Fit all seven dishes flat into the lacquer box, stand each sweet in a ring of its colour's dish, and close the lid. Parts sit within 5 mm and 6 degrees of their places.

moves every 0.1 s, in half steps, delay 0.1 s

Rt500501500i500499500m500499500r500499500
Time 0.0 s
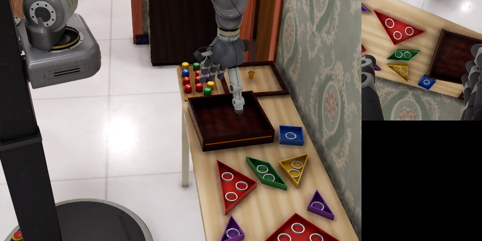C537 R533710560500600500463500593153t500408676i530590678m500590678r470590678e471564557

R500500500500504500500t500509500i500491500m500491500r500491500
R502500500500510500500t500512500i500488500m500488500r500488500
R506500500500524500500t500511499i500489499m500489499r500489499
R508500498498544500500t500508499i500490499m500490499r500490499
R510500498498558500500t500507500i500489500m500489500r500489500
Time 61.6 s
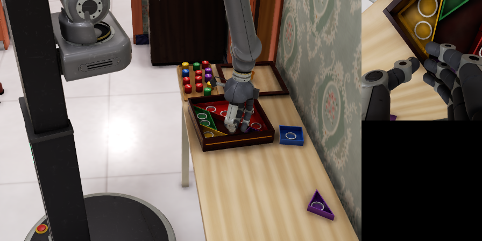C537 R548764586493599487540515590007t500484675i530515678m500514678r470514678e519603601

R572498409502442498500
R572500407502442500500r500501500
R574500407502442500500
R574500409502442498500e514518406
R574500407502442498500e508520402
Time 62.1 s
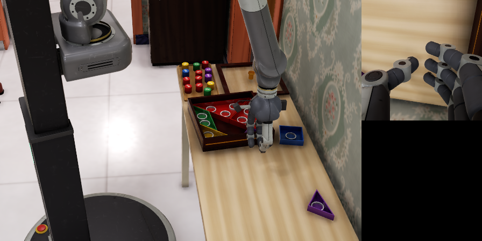C537 R568764561500599487486513598010t500482676i530515678m500515678r470515678e525605577

R572500407502440498500e504526394
R574500405502440500500e496530392
R574500407502442500500e492540394
R572500409502442498500e490548400
R565500414502446498500e487552413
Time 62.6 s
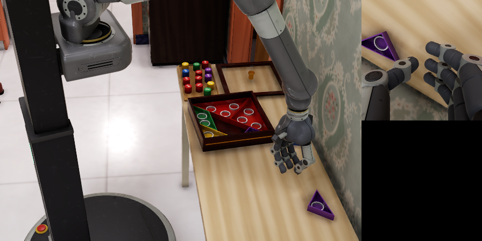C537 R589764535506599491435511575010t500483676i530515678m500515678r470515678e526614548

R559502424502452500500
R540512452502468500500
R521518475500484498500
R506514492
R502504500500498498500
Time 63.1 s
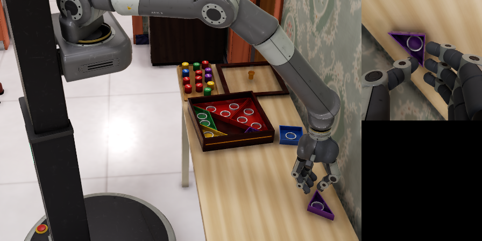C537 R600766520509599495415510552010t500482676i530515678m500515678r470515678e524628532

hold
hold
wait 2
R500498502
hold
R500500502
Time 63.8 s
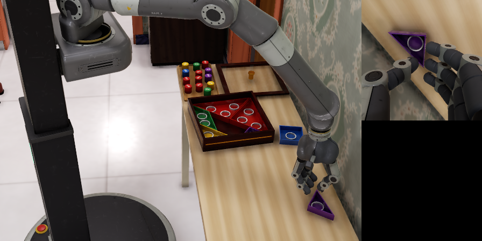C537 R600767520509599495415510551010t500482676i530515678m500515678r470515678e524629532

hold
hold
hold
R500512500
R500526500
R498536500
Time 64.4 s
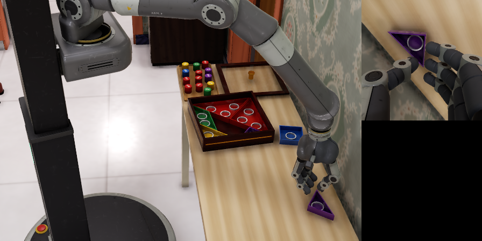C537 R600767520509599495415510551010t500482676i530515678m500515678r470515678e524629532

R500536500498500500500
R500534500
R500530502
R500522500
R500514500
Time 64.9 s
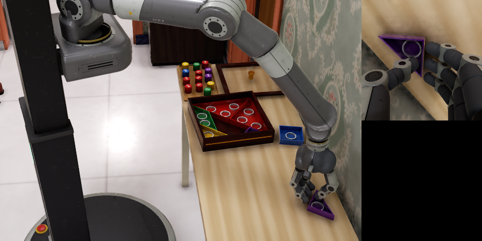C537 R600777521509599494415510551010t500482676i530515678m500515678r470515678e525638533

R500506500
R498502500
hold
hold
Rt500505500i500496500m500497500r500497500
Ri500495500m500496500r500496500
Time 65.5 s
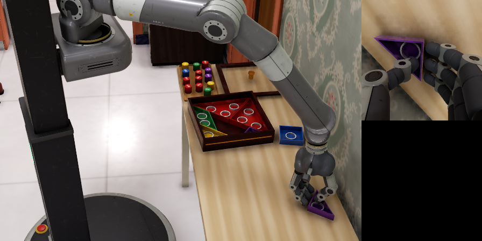C537 R600779520509599494415511551010t500483676i530515678m500515678r470515678e525639533

Rt500505500i500495500
Rt500506500i500495500m500496500r500496500
Ri500499500m500496501r500496501
Rt500500499m500496500r500501500
Rt500507497i500495498m500498499r500497499
Rt500518491i500489496m500492496r500491496
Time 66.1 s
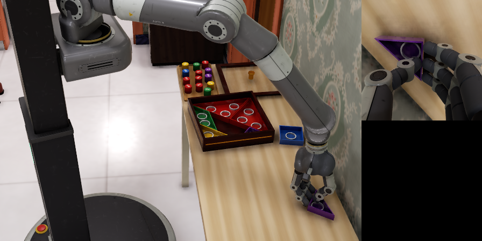C537 R600779520509599494415511551000t500487677i530510679m500510679r470511679e525639533

Rt500528484i500484493m500487493r500486493
Rt500530482i500483492m500485492r500484492
R500490500m500485493
R498474504500504500500t500529483
R491444516500516500500r500485493
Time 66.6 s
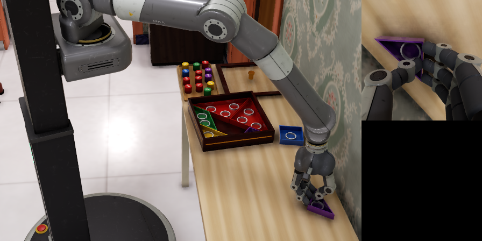C537 R600778521509599494415511552000t500490675i530509678m500509677r470510677e525639533

R481418529500530500500
R468414547500548500500
R458428562500562502500
R455456568500570502500
R455482570500572502500
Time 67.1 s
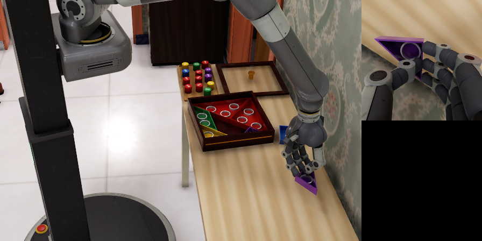C537 R592758532507599491444511582000t500490675i530509678m500509677r470510677e525616542

R453496570500572502500
R453498570500572500500
R453500568500572500500
R455500568500572502500
R453500568500572502500
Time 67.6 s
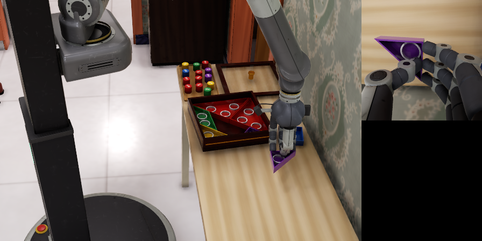C537 R579757551500599489510511599000t500490675i530509678m500509677r470510677e525606563

R453500568500572500500e495486572
R453498568500572500500e493488568
R453500568500570502500e490490560
R453500566502570502500e488490556
R453498566502572500500e486490555
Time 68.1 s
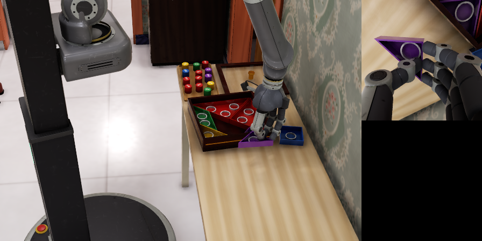C537 R566758570493599492571511570000t500490675i530509678m500509677r470510677e524603582

R455498568500572500500e486490553
R453500566500570502500
R453500566500570502500
R451500566500572502500
R451500568500572500500
